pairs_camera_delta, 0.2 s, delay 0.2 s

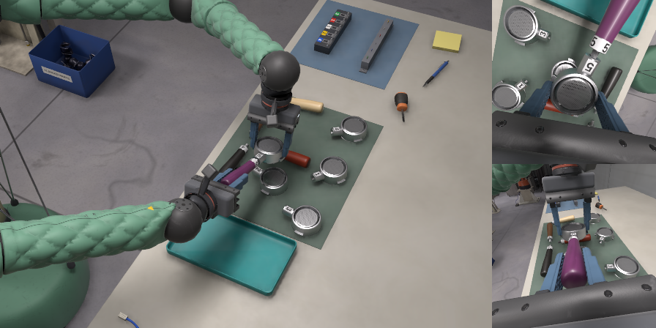R -23 29 1450, 52 -40 76, 86 29 -43, 29. L 56 -42 1557, -8 77 64, -93 -29 22, 69. Camera 1291, -3 -64 -77

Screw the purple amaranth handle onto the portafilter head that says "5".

R: position x=+0 y=-1 z=+0 rotation rx=+28.2 ry=-22.2 rz=+41.3 grip=-11 | L: position x=+0 y=-1 z=-1 rotation rx=-0.5 ry=+0.3 rz=+0.4 grip=-10
